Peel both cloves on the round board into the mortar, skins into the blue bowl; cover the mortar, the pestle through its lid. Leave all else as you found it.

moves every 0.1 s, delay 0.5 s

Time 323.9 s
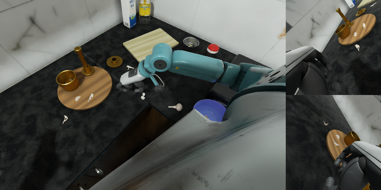C557 R481624338499600502402498517017t517525607i517569608m506544574e566595309 L395613264496598517518517403017t517476606i517430608m506456574e383547165 E463557

R454508502502501501500
R462508502
R472506502
R484503502
R494501501
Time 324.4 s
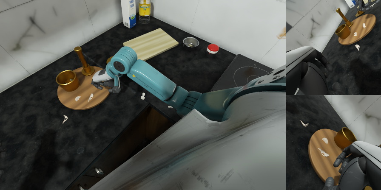C557 R453627339501600499405501532017t517525607i517569608m506544574e534600303 L395613264496598517518517403017t517476606i517430608m506456574e383547165 E463557

hold
R500500500500500500500
R500500500
R500503499500500501500
R500509498500499502500
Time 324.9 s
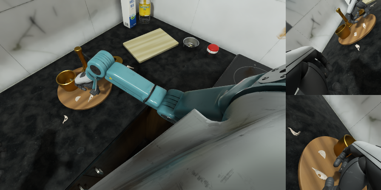C557 R438630340500600500405500533017t517525607i517569608m506544574e524597303 L395613264496598517518517403017t517476606i517430608m506456574e383547165 E463557

R500514496501499503500
R499516496501499503500
R499516496501499502500
R499514498
R500510499500500501500
R500505500
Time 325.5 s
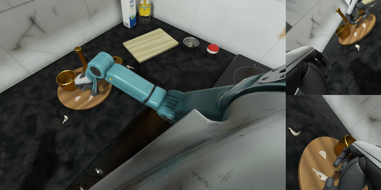C557 R438632340498600500405498532017t517525607i517569608m506544574e525598302 L395613264496598517518518403017t517476606i517430608m506456574e383547165 E463557

hold
hold
hold
R500501500
R500504500
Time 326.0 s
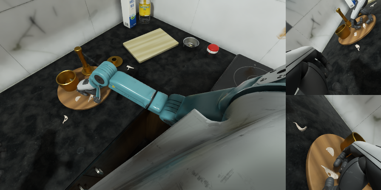C557 R437639338495600501405495531017t517525607i517569608m506544574e527600299 L395613264496598517518518403017t517476606i517430608m506456574e383547165 E463557

R500506500
R500506500501501500500
R500504500
R500500500500500500500
hold
hold
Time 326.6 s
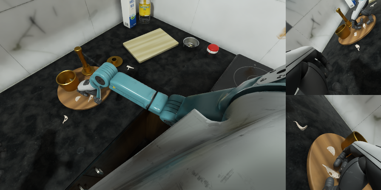C557 R437640338495600501405495531017t517525607i517569608m506544574e526600299 L395613264496598517518518403017t517476606i517430608m506456574e383547165 E463557

hold
hold
hold
Rt501505500i501495500
hold
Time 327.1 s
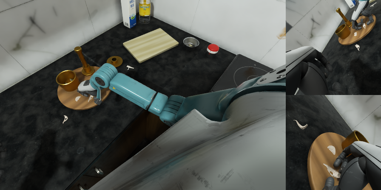C557 R437641338495600502405495532016t517525606i517569608m506544574e526600299 L395613264496598517518517403017t517476606i517430608m506456574e383547165 E463557

Ri500495500
Rt500502500i500495500
Ri500495500
Rt500502500i501495500
Rt500503500i501495500
Rt500504500i501495500
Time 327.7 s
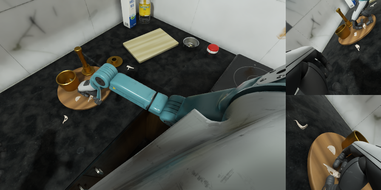C557 R437641338495600502405495532010t518529606i518564608m506544574e526600299 L395613264496598517518518403017t517476606i517430608m506456574e383547165 E463557

Rt500504500i500495500
Rt500503500i500495500
Rt500503500i500496499
Rt500503500
Rt500503500
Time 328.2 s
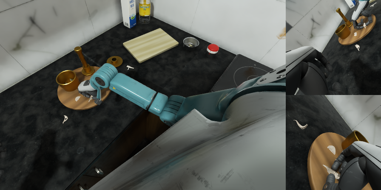C557 R437641338495600502405495532003t518532606i519557608m506544574e526600299 L395613264496598517518518403017t517476606i517430608m506456574e383547165 E463557

R500501499t500500499i500498499m500500499
Rm500500497
Rt500500499i500497499
Rm500500497
Rm500500497
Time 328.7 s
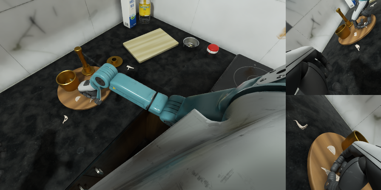C557 R437641338495600502405495532000t518537606i519552608m506544574e526600299 L395613264496598517518518403017t517476606i517430608m506456574e383547165 E463557

Rt500501500i500498499
hold
hold
R500498501
R500495501
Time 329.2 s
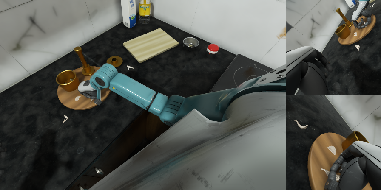C557 R437641338495600502405495532000t517537605i519550607m506544570e526600299 L395613264496598517518518403017t517476606i517430608m506456574e383547165 E463557

R500492500
R500490500t500502500
R500487500
R500487500
R500492500
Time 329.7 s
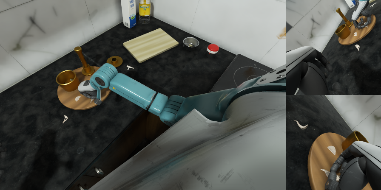C557 R438640338495600502405495532000t517537605i519550607m507544569e526600299 L395613264496598517518518403017t517476606i517430608m506456574e383547165 E463557

R500497500
hold
hold
Rt501501500
Rt500498500i499504500m500500501
